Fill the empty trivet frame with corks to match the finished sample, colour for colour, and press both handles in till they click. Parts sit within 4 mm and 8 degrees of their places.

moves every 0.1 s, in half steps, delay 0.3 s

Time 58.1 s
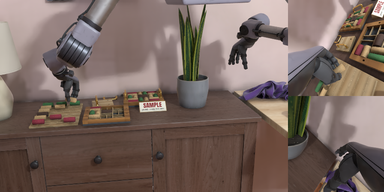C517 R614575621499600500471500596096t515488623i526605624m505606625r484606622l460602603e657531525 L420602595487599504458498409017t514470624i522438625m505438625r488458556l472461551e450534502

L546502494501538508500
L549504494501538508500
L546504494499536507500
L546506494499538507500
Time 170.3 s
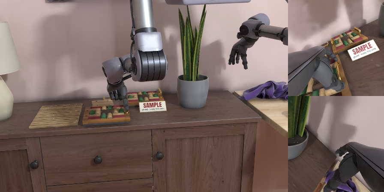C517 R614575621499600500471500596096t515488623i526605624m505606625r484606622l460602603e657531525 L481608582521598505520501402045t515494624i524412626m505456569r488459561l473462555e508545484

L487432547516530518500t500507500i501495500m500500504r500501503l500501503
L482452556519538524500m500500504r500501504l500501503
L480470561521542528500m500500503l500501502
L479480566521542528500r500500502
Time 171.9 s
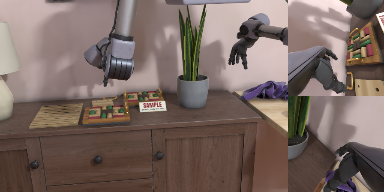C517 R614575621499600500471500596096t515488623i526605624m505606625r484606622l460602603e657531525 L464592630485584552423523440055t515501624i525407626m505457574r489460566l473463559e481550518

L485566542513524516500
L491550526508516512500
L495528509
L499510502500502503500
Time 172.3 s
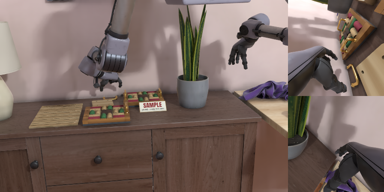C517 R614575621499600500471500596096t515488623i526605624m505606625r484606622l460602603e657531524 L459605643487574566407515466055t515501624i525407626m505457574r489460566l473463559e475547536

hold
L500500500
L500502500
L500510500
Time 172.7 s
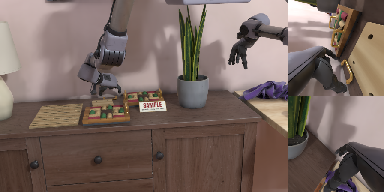C517 R614575621499600500471500596096t515488623i526605624m505606625r484606622l460602603e657531525 L457611647488571570404511473055t515501624i525407626m505457574r489460566l473463559e473544544

L499518502
L497524503
L497524503
L500520500
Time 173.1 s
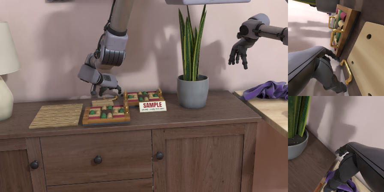C517 R614575621499600500471500596096t515488623i526605624m505606625r484606622l460602603e657531525 L458613647488571570404511473055t515501624i525407626m505457574r489460566l473463559e473544545

L500516500
L498510499
L498508499
hold
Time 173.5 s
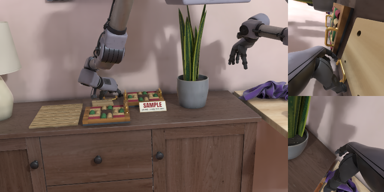C517 R614575621499600500471500596096t515488623i526605624m505606625r484606622l460602603e657531525 L457617647488571570404511473055t514501624i525407626m505457574r489460566l473463559e473543549

L501506498t504500500
hold
Lt505500500
L500506497500502497500t505498500i500502500
Lt503494500i499505500
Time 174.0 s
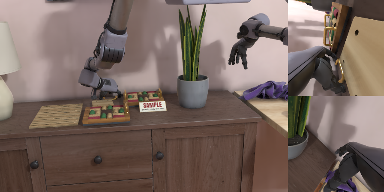C517 R614575621499600500471500596096t515488623i526605624m505606625r484606622l460602603e657531525 L457618647487570570404510473055t512501624i525406626m505457574r489460566l473463559e473542549

Lt503493501
Lt503492501i499506500
Li499506500
Li499507500
hold
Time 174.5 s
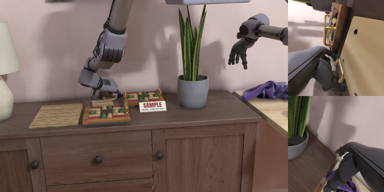C517 R613575621499600500471500596096t515488623i526605624m505606625r484606622l460602603e657531525 L457618647488570570404510473052t512500624i525408625m505457574r489460566l473463559e472542550

hold
Li500502500
hold
Lt504497501i500504501
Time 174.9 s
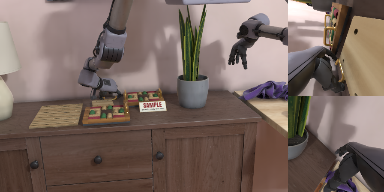C517 R614575621499600500471500596096t515488623i526605624m505606625r484606622l460602603e657531525 L457618647488570570404510474048t512497624i524412625m505457574r489460566l473463559e472542550

Lt503492501i499509501m500500499r500500499l500500499
Lt504488501i499513500m500500497r500500497l500500497
L501506498t504487500i499514499
Lm500500497r500500497l500500497
L501504498i499512499m500500497r500500497l500500498
L503502497m500500497l500500498
L503500497m500500497r500500497l500499498
L501494496
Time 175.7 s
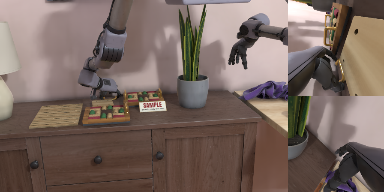C517 R614575621499600500471500596096t515488623i526605624m505606625r484606622l460602603e657531525 L457618648489570570404511474046t512496624i524414626m505456570r489460562l473463556e472542550

L498472493496496499500i499511500m500500497r500499497l500499498
L494448485491492498500t501487501m500500497l500499498
L492444472480482493500
L490456463469472490500t500488500m500499498r500499499l500499499
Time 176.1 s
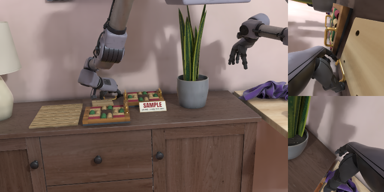C517 R614575621499600500471500596096t515488623i526605624m505606625r484606622l460602603e657531525 L457617647489571570404511474046t513496624i524415625m505456567r489460559l473462553e472542549

L488466458463464488500
L486474457463464485500
L485480459464466483500r500499499l500499499
L482482456466464482500
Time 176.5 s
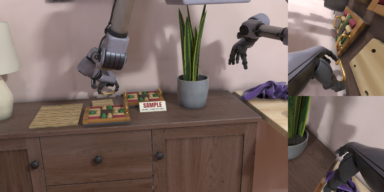C517 R614575621499600500471500596096t515488623i526605624m505606625r484606622l460602603e657531525 L455607640483582555410510458046t512495625i524414626m505456564r488458557l472461551e475547538

L483486452465464479500
L480490449468464476500
L478490448469466474500
L477492444471466473500
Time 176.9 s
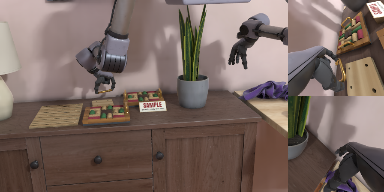C517 R614575621499600500471500596096t515488623i526605624m505606625r484606622l460602603e657531525 L452603630484595528425507434046t512495624i524414626m505455563r488457556l472460551e476548532

L477494444473466470500
L476496441474464468500
L476496441477464468500
L475500440479464466500
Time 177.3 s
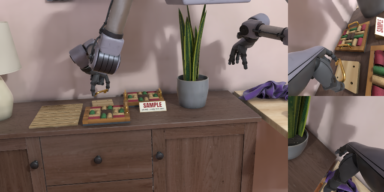C517 R614575621499600500471500596096t515488623i526605624m505606625r484606622l460602603e657531525 L448602618499600505445503417046t512495624i524414626m505455563r488457556l472459550e470547526

L475502440481466466500
L475504440484466463500
L476504441485466462500
L475506443488466461500
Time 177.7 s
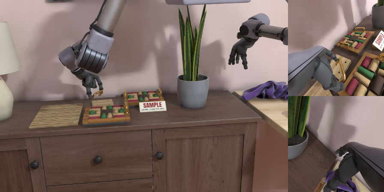C517 R614575621498600500471500596096t515488623i526605624m505606625r484606622l460602603e657531525 L445601605523597492468500405046t512495624i524414626m505455563r488457556l472459550e460543516

L477508444491466461500
L478512442492464460500
L479514441494466461500
L476518438497466463500
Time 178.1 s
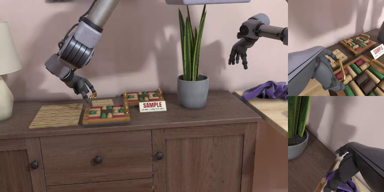C517 R614575621498600500471500596096t515488623i526605624m505606625r484606622l460602603e657531525 L441602593550586492492496400046t512495624i524414626m505455563r488457556l472459550e450536506

L482520453499474473500
L489524470500484482500
L498516490501494490500
L500506497
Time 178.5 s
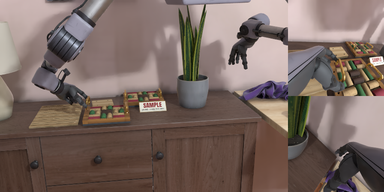C517 R614575621498600500471500596096t515488623i526605624m505606625r484606622l460602603e657531525 L437604581571570505515492401046t512495624i524414626m505455563r488457556l472459550e444529498

L500500500500500500500
hold
hold
L502500501499500504500
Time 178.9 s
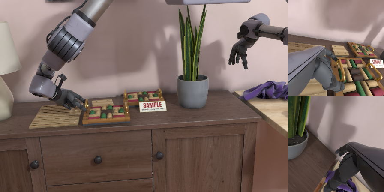C517 R614575621499600500471500596096t515488623i526605624m505606625r484606622l460602603e657531525 L437607579575565509519491402046t512495624i524414626m505455563r488457556l472459550e445529498

L500500500498500509500
L501500498497500516500
L503500500498500522500
L502500501498500522500
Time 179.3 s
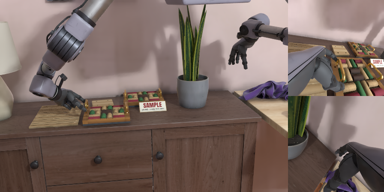C517 R614575621499600500471500596096t515488623i526605624m505606625r484606622l460602603e657531525 L437607579574567508519491402046t512495624i524414626m505455563r488457556l472459550e445529497

L502498501499498517500
L502498501498498512500
L502498501499500507500
hold
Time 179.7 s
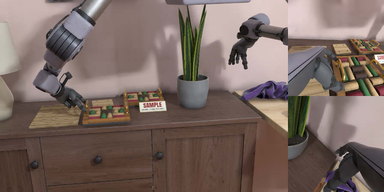C517 R614575621499600500471500596096t515488623i526605624m505606625r484606622l460602603e657531525 L437607579564576507520492402046t512495624i524414626m505455563r488457556l472459550e445527493

hold
hold
L498502499500500497500
L498504499499500492500
L497506497500500482500
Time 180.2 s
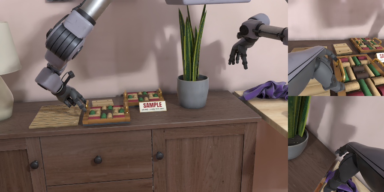C517 R614575621499600500471500596096t515488623i526605624m505606625r484606622l460602603e657531525 L437607579561579507521492403046t512495624i524414626m505455563r488457556l472459550e446527491

L496506499499500476500
L494504501500500479500
L497502500500502484500
L500502500500502487500
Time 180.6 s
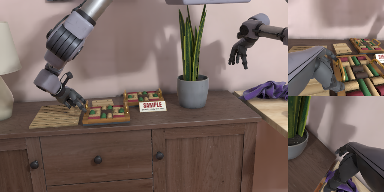C517 R614575621499600500471500596096t515488623i526605624m505606625r484606622l460602603e657531525 L437608578566575506520491403046t512495624i524414626m505455563r488457556l472459550e445528493

L500502500499500492500
hold
hold
hold
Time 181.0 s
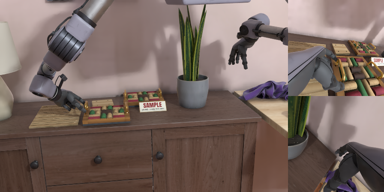C517 R614575621499600500471500596096t515488623i526605624m505606625r484606622l460602603e657531525 L437608578575566506518488402046t512495624i524414626m505455563r488457556l472459550e445530499

hold
L499502502t501488500i500512499
L500506503501498498500
L500506503
L500506500
L500506500
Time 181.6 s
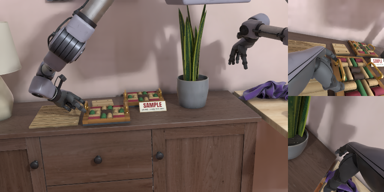C517 R614575621499600500471500596096t515488623i526605624m505606625r484606622l460602603e657531525 L436608578576565506518488402046t511495624i524414626m505455563r488457556l472459550e445530500

L500508500
hold
L500506500
hold
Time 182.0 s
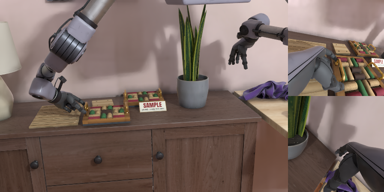C517 R614575621499600500471500596096t515488623i526605624m505606625r484606622l460602603e657531525 L436610579576564507519488403046t511495624i524414626m505455563r488457556l472459550e446531501

hold
hold
L500502500t502491500i500508500
L500504500t501497500i500503500
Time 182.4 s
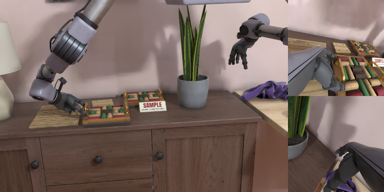C517 R614575621499600500471500596096t515488623i526605624m505606625r484606622l460602603e657531525 L437611579576564507519488403046t511496624i524415626m505455563r488457556l472459550e446531502

L502506501t500501500i500499500
L500504500
Li500499500
Lt500500501i500499500
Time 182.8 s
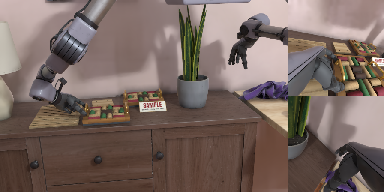C517 R614575621499600500471500596096t515488623i526605624m505606625r484606622l460602603e657531525 L437611579576564507519488403046t511496624i524414626m505455563r488457556l472459550e446532502

Lt500502500i500497500
L500496500t502507500i501492500m500501503r500501503l500501502
L500474500t503507500i501492500m500500506r500502506l501502505
L499452502501500506500t503505500m500500506r500503507l501502506
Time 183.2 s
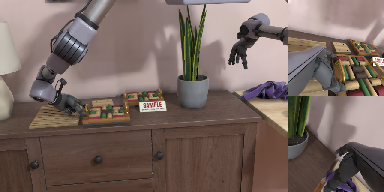C517 R614575621499600500471500596096t515488623i526605624m505606625r484606622l460602603e657531525 L437612579576564507519488403049t510498624i524413626m505455563r488457556l472459550e447532502

L499442510499502523500t502500500i500498500m500500506r500501506l500502505
L505448522498502540500t502498500m500501505r500500504l500501504
L510462532499504548500t501499500
L510474535499504554500m500500502
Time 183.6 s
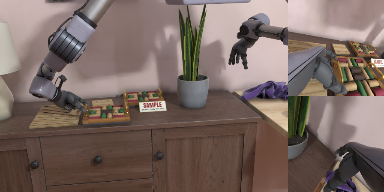C517 R614575621499600500471500596096t515488623i526605624m505606625r484606622l460602603e657531525 L436607579575565507519488403060t513505624i525404626m505456569r489460561l473462555e445529498

L509488536499504554500r500500501l500500501
L507498535499502551500
L506504531499500541500
L502508523500500528500
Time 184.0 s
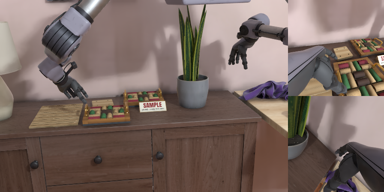C517 R614575621499600500471500596096t515488623i526605624m505606625r484606622l460602603e657531525 L436599584550586504520493402059t515504624i525404626m505457573r489460565l473463559e445525489

L501508511498500514500
hold
hold
hold
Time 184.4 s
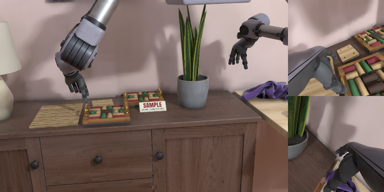C517 R614575621499600500471500596096t515488623i526605624m505606625r484606622l460602603e657531525 L436600590523597502520498402059t515504624i525404626m505456574r489460566l473463560e456535490

L497510500
L496520502
L497524500
L498524499
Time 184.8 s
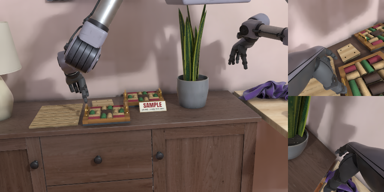C517 R614575621499600500471500596096t515488623i526605624m505606625r484606622l460602603e657531525 L436600591521598502520497402059t515504624i525404626m505456574r489460566l473463560e458536491

L498522499
L503528497
L505530494502502501500t498495501
L506530490t498493501
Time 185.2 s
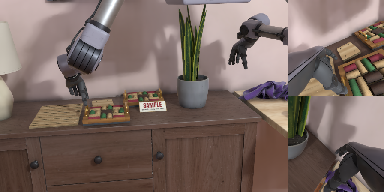C517 R614575621499600500471500596096t515488623i526605624m505606625r484606622l460602603e657531525 L436604591521598502520497402061t515506624i525404626m505456574r489460566l473463560e459538493

L507518488t496490502
L509506486t495489502
L509492489t495489502
L503480490t496491501
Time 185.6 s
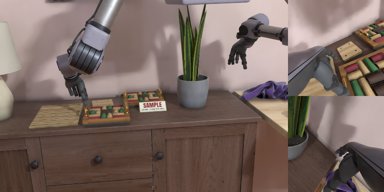C517 R613575622498600500471499596096t515488623i526605624m505606625r484606622l460602603e657531524 L435605593521598500519495402065t518510623i525404626m505456574r489460566l473463560e460539496

L502480478507500501500
L505488460507500501500t500502500
L512500439t502505500
L511508437504500501500
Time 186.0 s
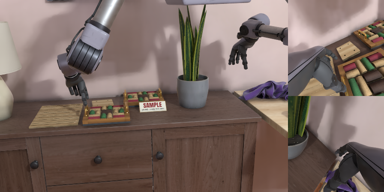C517 R614575621499600500471500596096t515488623i526605624m505606625r484606622l460602603e657531525 L436603590521598500519496402055t513500625i525404626m505456574r489460566l473463560e459537493

L505524460t501503499
L501540483
L502542501501500498500
L502534501
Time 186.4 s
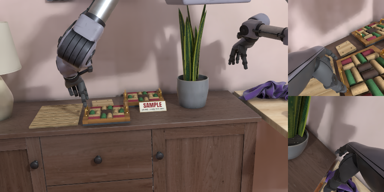C517 R614575621499600500471500596096t515488623i526605624m505606625r484606622l460602603e657531525 L438602580520598504519500402057t514502625i525404626m505456574r489460566l473463560e456530481

L500520500
hold
hold
hold
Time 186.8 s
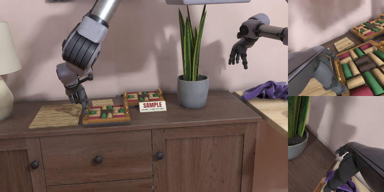C517 R614575621499600500471500596096t515488623i526605624m505606625r484606622l460602603e657531525 L438610578521598505519501402059t515504624i525404626m505456574r489460566l473463560e459533482

Lt501497500i500502500
Lt500493500i499505500
hold
Lt500494500i500505500
Lt500494500i499505500
Lt500499500i499505500
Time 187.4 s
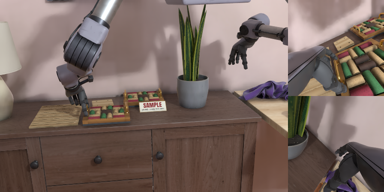C517 R614575621499600500471500596096t515488623i526605624m505606625r484606622l460602603e657531525 L438611578521598504519500402054t515501624i525406626m505456574r489460566l473463560e460533482

Li499505500
Lt500496500i500503500
Lt501492500i500503500m500500498r500500498l500500498
L498496499i500503500m500500497r500500497
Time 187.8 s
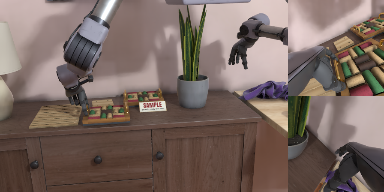C517 R614575621499600500471500596096t515488623i526605624m505606625r484606622l460602603e657531525 L438611578521598504519500402047t515497624i524412626m505456574r489460566l473463560e460533482

L498492499i500504500m500500497r500500497l500500497
L499486502m500500497r500500497
L499484502r500499498l500499498
hold
L499494502
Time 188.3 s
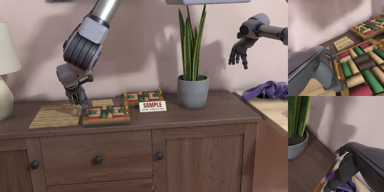C517 R614575621499600500471500596096t515488623i526605624m505606625r484606622l460602603e657531525 L438610578521598504519500402046t515495624i524412625m505456571r489460563l473463557e459532482

hold
hold
L497476500t500496500i500503500m500500499r500500499
L501452498t500499500i500501500r500500499
L518436491t500502500i500499500m500500501r500500501
